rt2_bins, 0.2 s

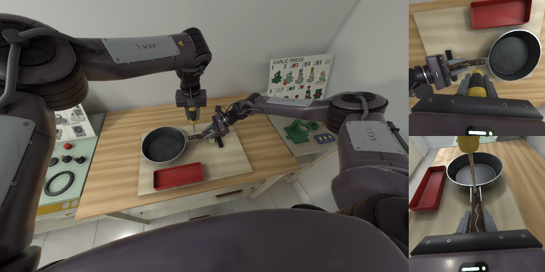R 547 -104 70, -2 77 -64, 100 2 0, 29. L 546 -49 212, -1 0 -100, 17 99 0, 29. Base. Camera 129 -17 632, 58 -11 -80, -19 -98 0

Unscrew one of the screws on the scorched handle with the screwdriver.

0 128 128 128 128 128 128 255 127 128 128 128 128 128 255 128 128 128
